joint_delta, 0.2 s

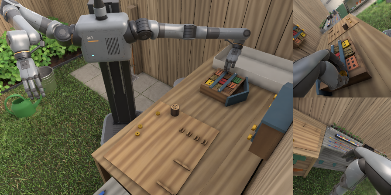R joints 51 126 -34 143 109 -46 28, 451 -260 354, 0 1 -100, 94 34 1, 96, tips 17 -13 122, 29 106 123, 6 107 125, -18 107 121. L joints -29 70 55 29 95 -103 -111, 53 774 99, 1 -1 -100, -84 54 -1, 15, tips 18 -30 123, 25 -61 125, 6 -63 125, -14 -42 56. Torso joints 661. Base. Camera 1196 233 946, -73 -1 -68, 3 100 -5

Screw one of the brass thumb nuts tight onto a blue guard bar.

R500501500500500501500500t500500500 L467475524559512517555501t500501500i500499500m500499500r500500500 B500500500
